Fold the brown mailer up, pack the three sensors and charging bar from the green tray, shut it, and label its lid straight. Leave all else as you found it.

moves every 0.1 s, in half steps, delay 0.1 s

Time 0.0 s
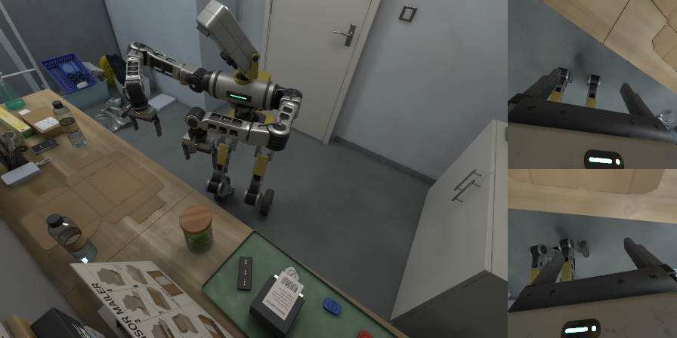C546 R395682475500600500405500531110e379622545 L462682431500600500405500531110e533635422

hold
R500494500 L500494500
R500480500e500482500 L500480500e500482500
R500464500e500464500 L500464500e500464500
R500454500e500454500 L500454500e500454500
R500454500e500456500 L500454500e500454500
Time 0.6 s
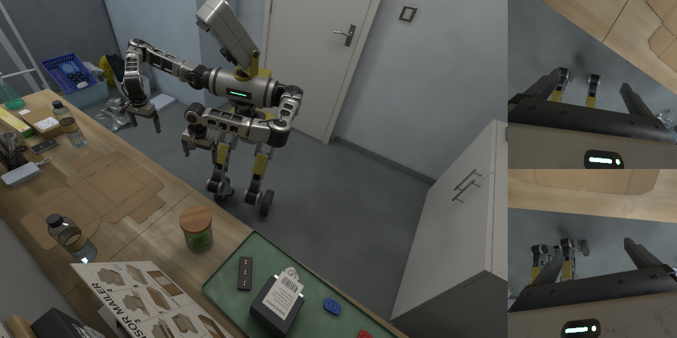C546 R395676475500600500405500531110e379618545 L462676431500600500405500531110e533631422

R500460500e500460500 L500460500e500460500
R500476500e500470500 L500476500e500472500
hold
hold
hold
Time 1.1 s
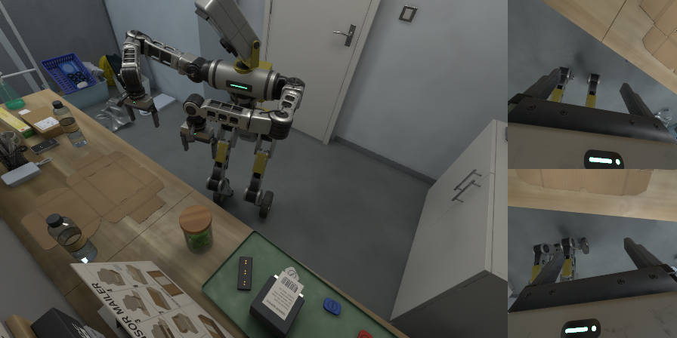C546 R395669475500600500405500531110e379610545 L462670431500600500405500531110e533623422

hold
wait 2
R498500502
R496502502498500498500
R496504502496500496500
R496506500496500496500
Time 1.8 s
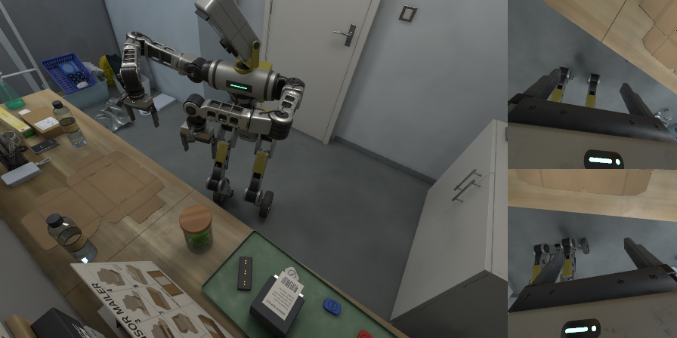C546 R395669475501600499405501531110e379611546 L462670431500600500405500531110e533623422

R498506498496498496500e494538504
R500508496496496496500e492550504
R504510492494494496500e492558500
R509510488494492494500e492558490
R515508481494488494500e491560482
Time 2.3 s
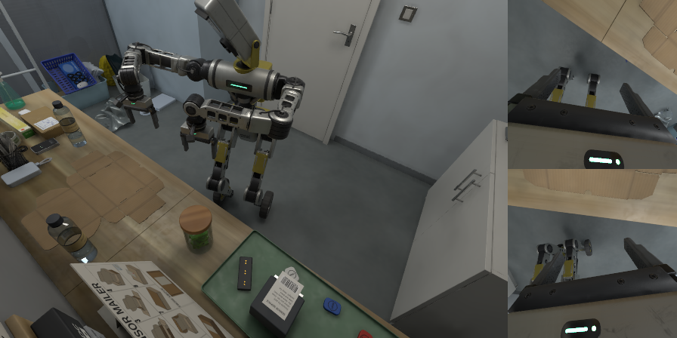C546 R395671474505600494404506528110e377623547 L462670431500600500405500531110e533623422

R519508473494484496500e493562472
R524504465492482498500e496558456
R530500461492478500500e497552446
R534496458494476502500e497544442
R536490454492476506500e501536432
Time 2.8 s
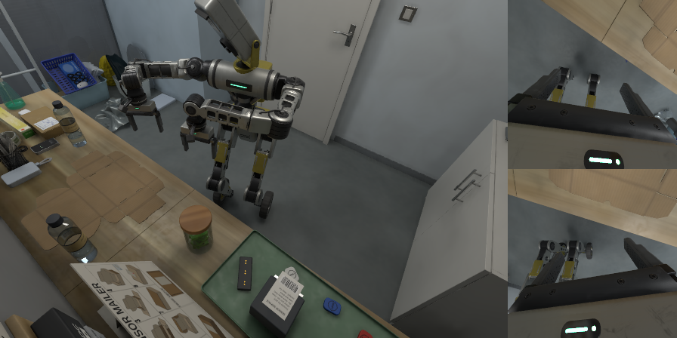C546 R402672465509599489401510510110e376639538 L462670431500600500405500531110e533622422

R538484452492474508500e503526428
R538480454492474510500e505514428
R536478458495476512500e507504428
R534476462495476514500e507498434
R528476467495478514500e509492440
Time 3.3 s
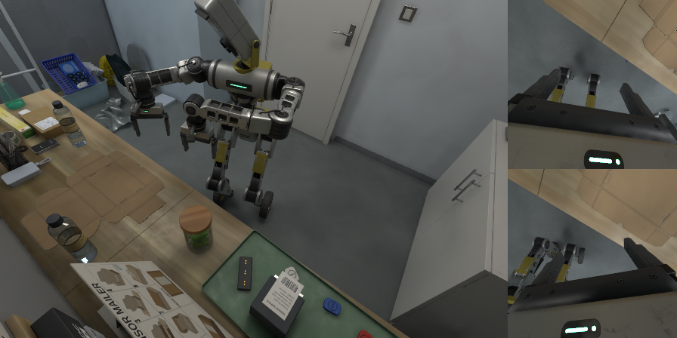C546 R411667453502599485401500487110e377645519 L462670431500600500405500531110e533622422

R525476473495482512500e508490452
R521480479494486510500e508488462
R515484485496490508500e507490472
R510490490498494506500e505492480
R504494494
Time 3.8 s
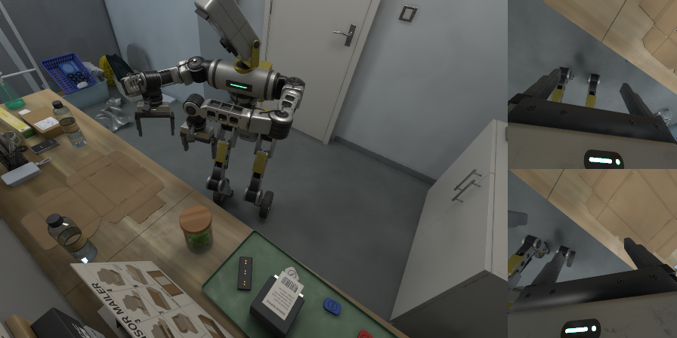C546 R417662447494598481404489473110e379642507 L462669431500600500405500531110e533622422

R502498498
hold
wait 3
L498500502502500502500
L494500506504498506500
L488502511506496508500
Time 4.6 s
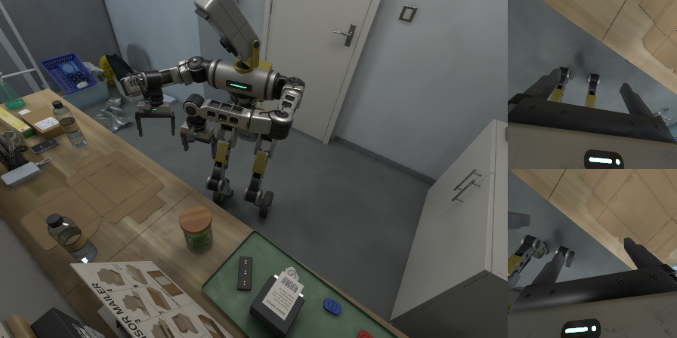C546 R417662447494598480404488473110e379642505 L462670431500600500405499531110e533623421

L485502517511494512500e508502498
L481502521513492515500e512498497
L477500523517490519500e520502495
L473496527521488523500e518506495
L470492533525486527500e520506495
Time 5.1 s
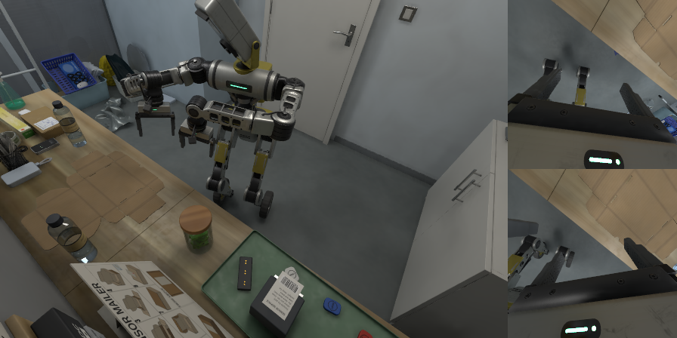C546 R417662447494598480404489473110e379642505 L457670436487599511404485524110e536624421

Re500498502 L466488536527484529500e524512495
L464478536531480531500e528512493
Re498496504 L464470536536478532500e528510495
L462462534540476532500e532514495
Re498498500 L461452530544472534500e532512497
